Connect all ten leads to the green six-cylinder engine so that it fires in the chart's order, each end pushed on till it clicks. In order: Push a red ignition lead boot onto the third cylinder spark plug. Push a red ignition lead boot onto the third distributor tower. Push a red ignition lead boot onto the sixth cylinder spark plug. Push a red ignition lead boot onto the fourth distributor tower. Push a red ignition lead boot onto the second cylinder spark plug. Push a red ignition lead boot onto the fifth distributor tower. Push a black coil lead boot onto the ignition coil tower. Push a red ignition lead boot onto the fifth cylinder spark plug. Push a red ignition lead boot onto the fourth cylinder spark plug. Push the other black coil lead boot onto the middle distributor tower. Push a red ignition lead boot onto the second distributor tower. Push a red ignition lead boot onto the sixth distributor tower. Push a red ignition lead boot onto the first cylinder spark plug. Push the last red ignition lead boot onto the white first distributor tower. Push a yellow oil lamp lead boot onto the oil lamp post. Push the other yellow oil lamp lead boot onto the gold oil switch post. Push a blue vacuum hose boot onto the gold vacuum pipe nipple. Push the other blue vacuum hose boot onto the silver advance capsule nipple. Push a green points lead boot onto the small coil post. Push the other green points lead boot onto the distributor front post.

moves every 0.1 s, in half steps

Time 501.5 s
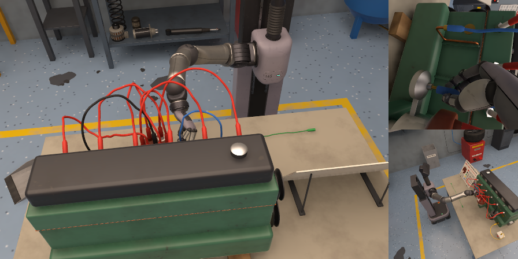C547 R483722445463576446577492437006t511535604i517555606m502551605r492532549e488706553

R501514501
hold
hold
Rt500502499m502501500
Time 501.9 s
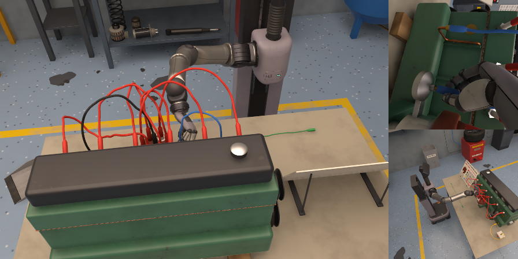C547 R483723445463575446577492437005t511535604i517555606m502551605r492532549e487707554

Rt501503499m502502500
Rt502505499m503503501
Rt502500500i502495499m502499500r500501505
Rt503512495i502491497m501493497r500502505
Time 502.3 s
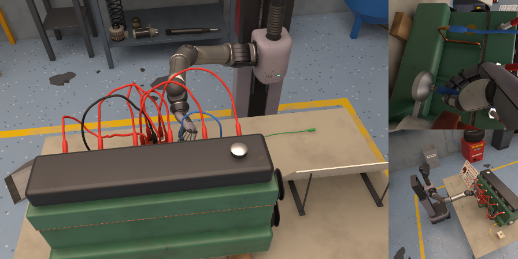C547 R483724445463575446577492437008t511534604i518555606m505554606r492532551e487707554

Rt504523489i501485495m500487494r500503502
Rt505528485i499482493m500485492r500501499
Rr500500498
Rm500486493r500500498
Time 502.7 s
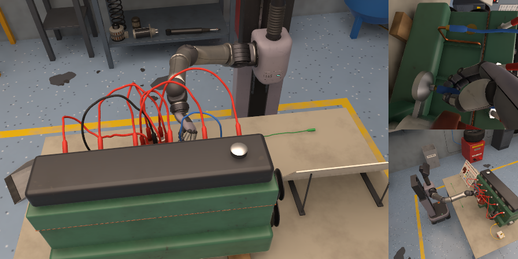C547 R483724445463575446577492437004t511536603i521554606m505552605r492534551e487707554

R502504504r500500498
R502508504r500500498
R502514504r500501498
R500520503
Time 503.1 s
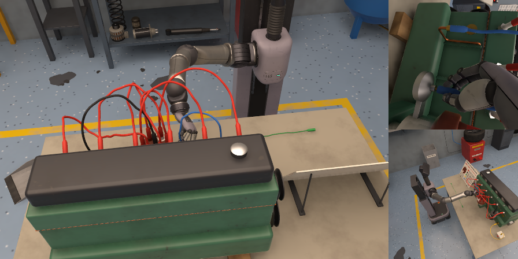C547 R483724445463575445577492436004t510536603i521553605m506552605r492534548e487707554

R500526503
R500526503r499501499
hold
hold
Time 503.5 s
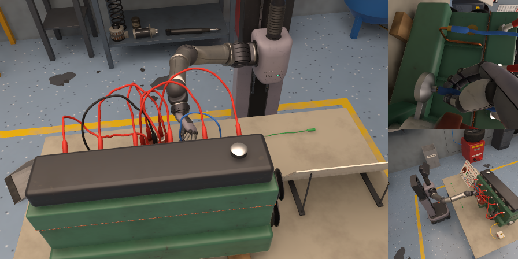C547 R484725445463574444577491437003t508536603i521552605m506552604r491536547e487708554

hold
R497524500
R496528499
hold
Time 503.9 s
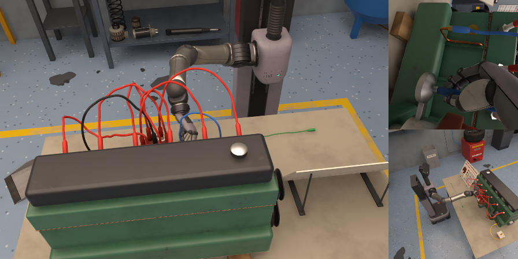C547 R484726445463575445577491437003t508536603i521551605m506552604r491536547e487708554

R496524499
hold
hold
R497512500
R497504503
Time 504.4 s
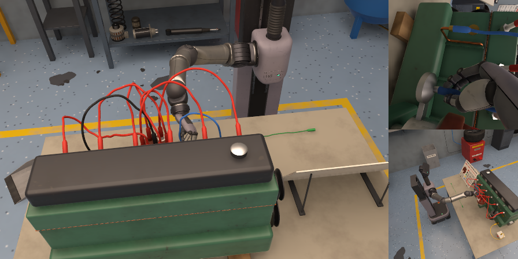C547 R483726445463575445577491437003t508536603i521551605m506552604r491536547e487708554

R497498503
R499492504
R499490504
hold
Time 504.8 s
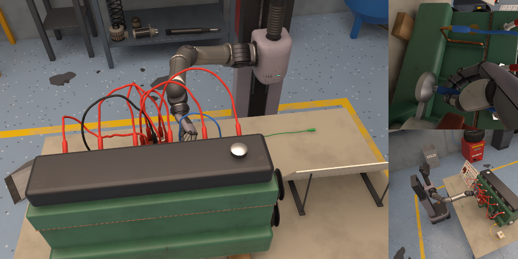C547 R483725445463576446577492437004t509535603i521552605m506552604r491536547e487707554

hold
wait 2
Rt505518491i497490496m499491496r501500501
Rt504499498i499499499m499500499r501499504
Rt503486501i498506500m500506501r500500506
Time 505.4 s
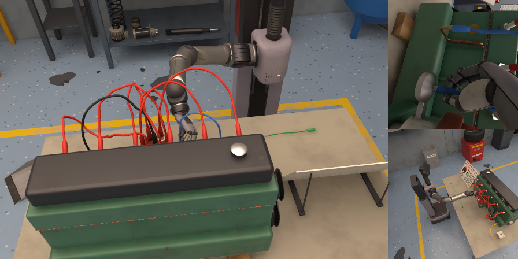C547 R483725445463576446577492437006t510534603i521553605m506552605r492535548e487707554

Rt503484501i499506500m500507500r500498507
Rt501485501i499506500m500506500r500499506
Rt500493500i499503500m500504500r500499505
Rt500499500i500501500m500501500
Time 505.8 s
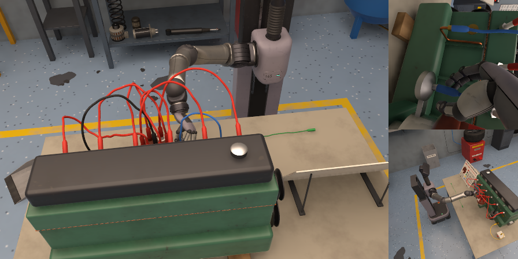C547 R483724445463576446577492436028t513519604i520560605m506560605r492534556e487707554

Ri500499500m500499500r500500502
hold
hold
R504498501r500500499
R506496505
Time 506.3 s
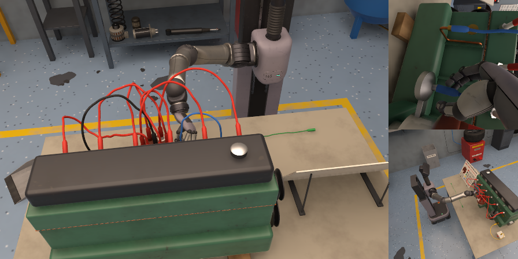C547 R483724445463576446577492436026t513520604i520559605m505559605r492534558e487707554

R512490514
R519484523r500500499
R530478535
R537472545r500500499
